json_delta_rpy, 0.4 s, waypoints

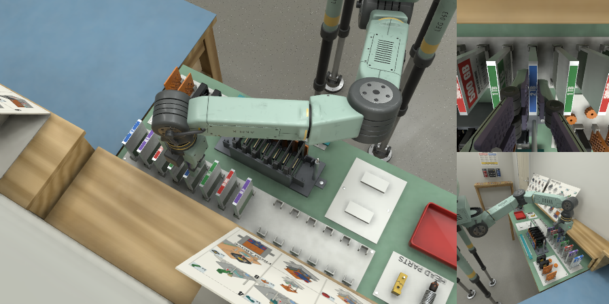R 713 -283 105, 0 0 -100, -15 -99 0, 9. Base. Camera 1029 35 1146, -33 -22 -92, -39 92 -9

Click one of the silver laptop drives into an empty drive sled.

{"arm": {"position": {"x": -13.6, "y": 25.8, "z": 104.6}, "grip": 0.00}, "base": {"forward": -0.1, "left": 0.0, "turn_left": 0.0}}
